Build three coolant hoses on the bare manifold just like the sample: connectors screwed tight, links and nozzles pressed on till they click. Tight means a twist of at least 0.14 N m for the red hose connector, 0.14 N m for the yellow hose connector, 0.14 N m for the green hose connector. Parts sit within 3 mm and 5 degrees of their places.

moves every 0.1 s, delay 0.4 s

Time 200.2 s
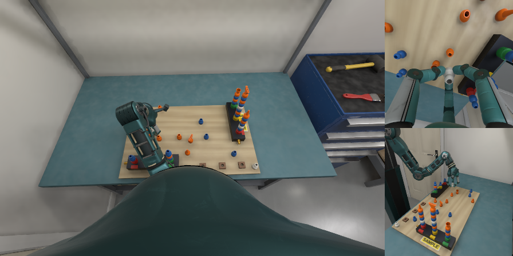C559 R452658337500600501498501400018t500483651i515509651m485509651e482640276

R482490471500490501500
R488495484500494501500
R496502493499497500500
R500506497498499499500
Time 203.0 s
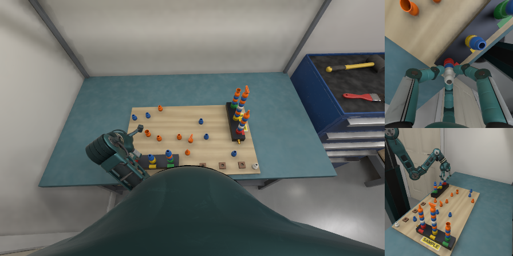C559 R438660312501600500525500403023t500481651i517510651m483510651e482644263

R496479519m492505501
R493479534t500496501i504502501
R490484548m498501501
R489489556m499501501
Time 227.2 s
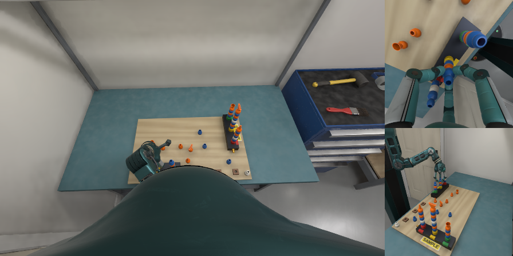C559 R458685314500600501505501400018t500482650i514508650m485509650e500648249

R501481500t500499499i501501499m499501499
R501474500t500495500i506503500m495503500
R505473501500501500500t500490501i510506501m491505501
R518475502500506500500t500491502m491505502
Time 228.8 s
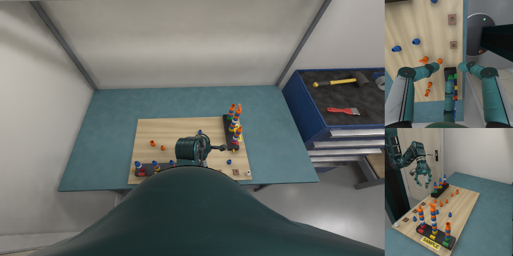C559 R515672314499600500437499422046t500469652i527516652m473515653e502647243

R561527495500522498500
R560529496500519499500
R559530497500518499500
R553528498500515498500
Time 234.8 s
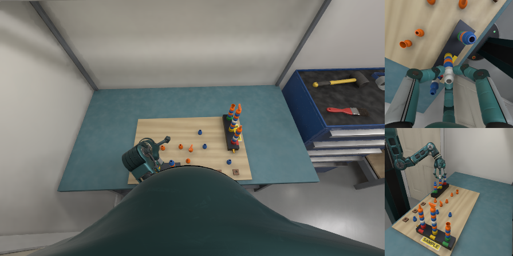C559 R458678313500600500506500400018t500482651i515509651m486508651e499647250

hold
R502514499498500498500
hold
hold
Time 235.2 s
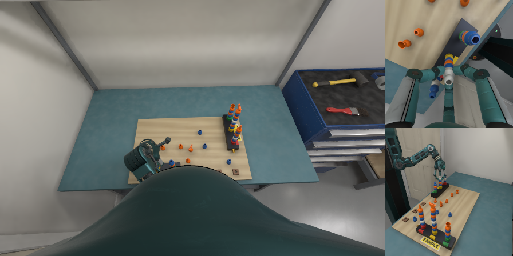C559 R458680314499600501506501400018t500483650i515509650m486508651e499647250

hold
R502507499t500515493i481489489m520489489
R501501500499500499500t500501500i499500500m501500500
R501500500t500499500i501500500m499500500
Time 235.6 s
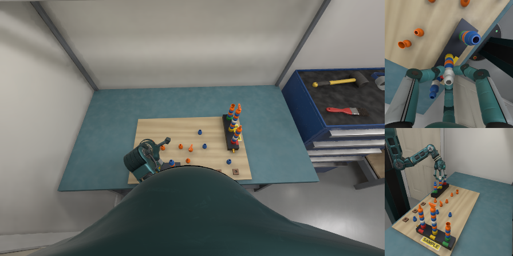C559 R458680314499600501506501400018t500483650i515509650m486508650e499647250

R501499500t500499500i501500500
R501492499t500498499i501500499m499500499
R501484500i501501500m499501500
R500481501t500490500i508505500m491505500
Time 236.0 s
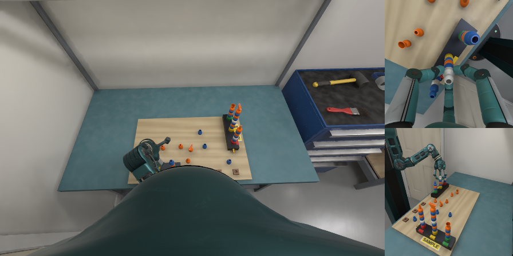C559 R458680313500600501506501400021t500481651i517510651m484509651e500647249

R499482505500501500500t500490501i509505501m490506501
R498483516500503500500t500492502i508505501
R498484528500505500500
R501491538499506500500t500498501
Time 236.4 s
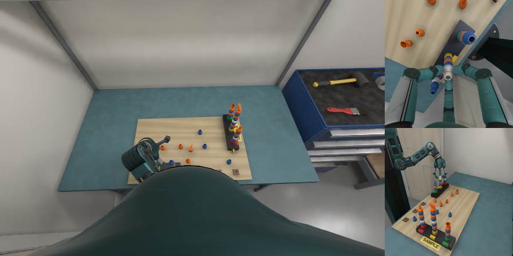C559 R458675313500600501506501400028t500477650i519511651m481511651e498647251

R504501543499507500500i501501501
R506515541500507500500
R506528536501506500500m499501500
R505541530501505500500
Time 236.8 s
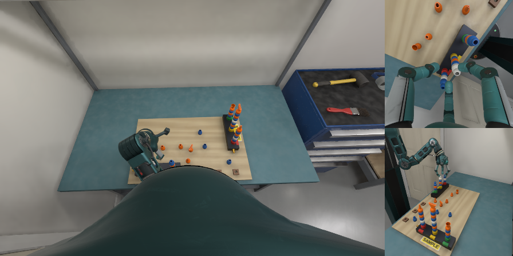C559 R458669323500600500500500400045t500469652i527515652m473515652e492646261

R503548526501504500500
R502548519
R501542512501501500500
R500534506
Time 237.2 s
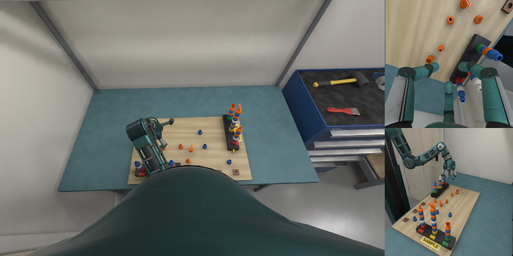C559 R460679338500600499491499400047t500468652i527516653m473516652e490644268

R500525502
R500517499
R500510499
R500505499
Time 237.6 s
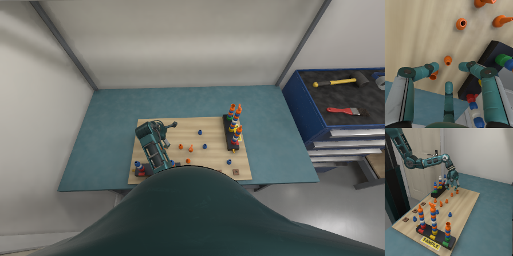C559 R461696344500600499489499401047t500468652i527516653m472516652e490644269

hold
R500500500
hold
hold
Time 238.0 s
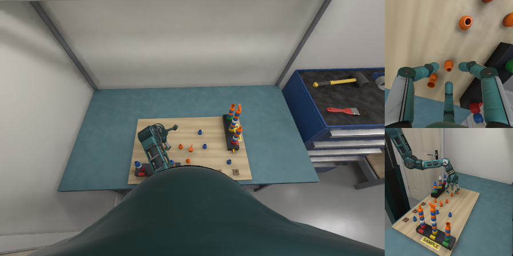C559 R461701344500600500489500401047t500468652i527516653m472516652e490644269

hold
R500516500t500506500i495497500m504498501
R499530500t500511500i490494500m509495501
R500529500t500512500i489494500m510494500
R500516501t500511500i490494500m511494500
R500507500t500508497i489494495m511494495
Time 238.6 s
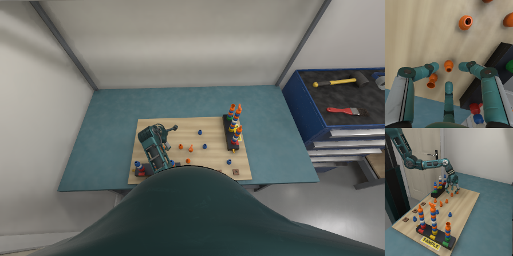C559 R461701344500600500489500401047t500468652i527516653m472516652e490644269

Rt500518491i477487486m523487486
Rt500521488i473485481m527485482
Rt500521488i474485482m526485482
Rt500524486i470483478m530483478
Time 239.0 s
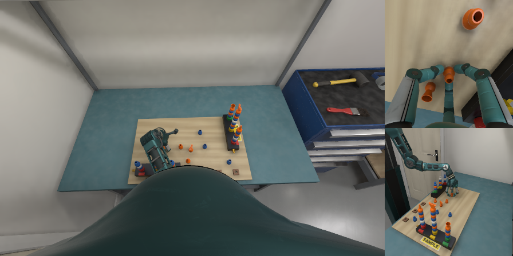C559 R461711345500600500489500401023t500481653i517510653m482510653e490643270

R500501499t500525485i469482476m531482476
R500494499t500526484i468481474m532481475
R500483499
R500467500
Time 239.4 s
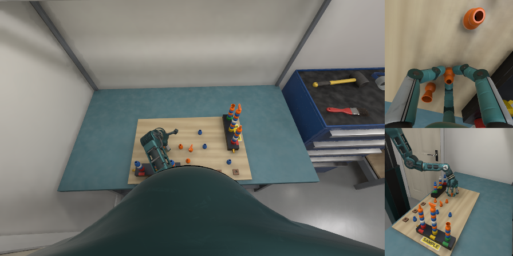C559 R461711345500600500489500401019t500483651i515509651m484509651e489643270

R499455498
R495449492500498500500t500526484i467481474m533481474
R489450483500495500500
R479456472499491500500
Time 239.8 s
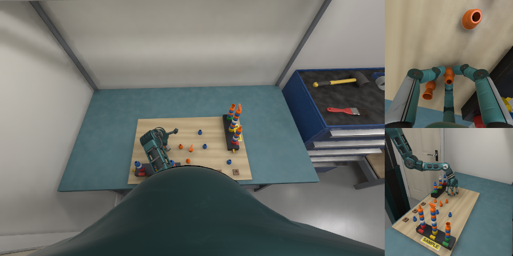C559 R461706344500600500489500401018t500483651i515509651m484509651e490644268

R470461463499488500500
R464467457499485499500
R462471455499484499500
R468474456499485500500
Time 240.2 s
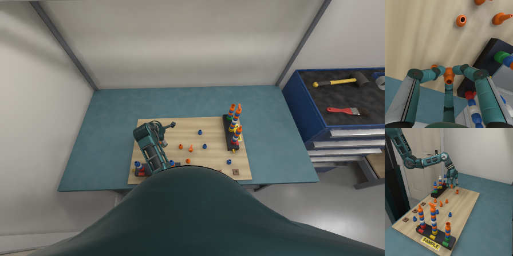C559 R458686340500600501493501400018t500483651i515509651m484509651e489644266

R477477461499487500500
R488486473499491500500
R494495485499495500500
R497502494
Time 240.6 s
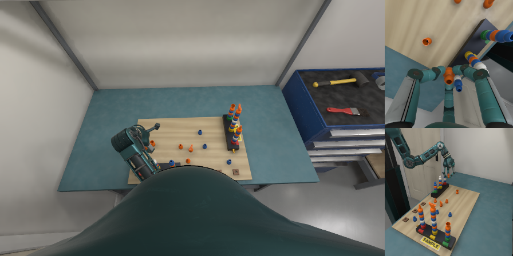C559 R443673323500600501514501401018t500483651i515509651m484509651e487645262

R499505498
R500505500
hold
hold
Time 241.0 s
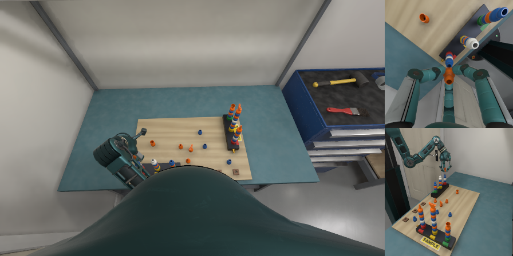C559 R439668313500600501525501403018t500483651i515509651m484509651e486645260

hold
R500511500t500528482i466480472m534480472
R500521501m535480472
R500523500i465480471
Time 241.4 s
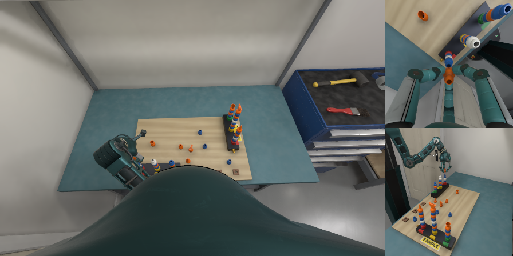C559 R439669313500600500525500403018t500483651i515509651m484509651e487645259

R500516500
R500512500
R501511500
R501513500
